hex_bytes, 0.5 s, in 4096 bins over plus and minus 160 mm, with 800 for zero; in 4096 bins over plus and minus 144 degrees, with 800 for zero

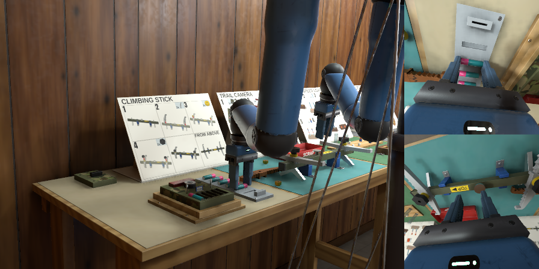R 450 262 1505, -2 98 18, -75 10 -66, 42. L 128 376 1246, 1 100 0, -75 0 -67, 50. Base. Camera 1226, 0 18 98, 100 -2 0

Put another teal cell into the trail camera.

8008008008008008008E38248585C67FE7FD79D836800800800
